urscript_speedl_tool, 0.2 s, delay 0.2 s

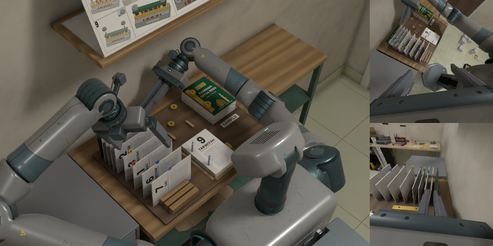R -75 1372 1307, -59 50 -63, -69 8 72, 13. L -61 1094 913, 37 89 26, 93 -33 -18, 128. Base. Camera 1512, 3 74 67, 100 -5 0

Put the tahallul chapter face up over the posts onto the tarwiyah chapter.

speedl(in_tool([-0.010, -0.005, 0.153, 0.00, 0.00, 0.00]), a=5) # right
rq_move(228) # right
speedl(in_tool([0.000, 0.000, 0.000, 0.00, 0.00, 0.00]), a=5) # left
rq_move(0) # left
set_base([0.000, 0.000, 0.00])
